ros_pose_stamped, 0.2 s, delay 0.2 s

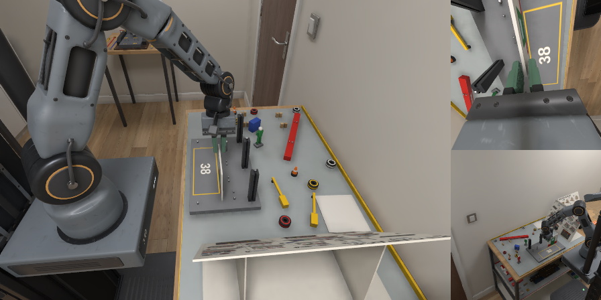R 379 190 138, 0 -26 -97, -100 0 0, 13. Base. Camera 347 -345 609, 7 74 -67, 100 -9 1
pose: {position: {x: 0.3791, y: 0.1902, z: 0.1379}, orientation: {x: 0.701, y: -0.701, z: 0.092, w: 0.095}}
gripper: {position: 0.0133}
base: {forward: 0.0000, left: 0.0000, turn_left: 0.000}

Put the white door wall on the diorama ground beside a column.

pose: {position: {x: 0.3792, y: 0.1741, z: 0.1350}, orientation: {x: 0.703, y: -0.703, z: 0.074, w: 0.075}}
base: {forward: 0.0002, left: 0.0000, turn_left: 0.000}
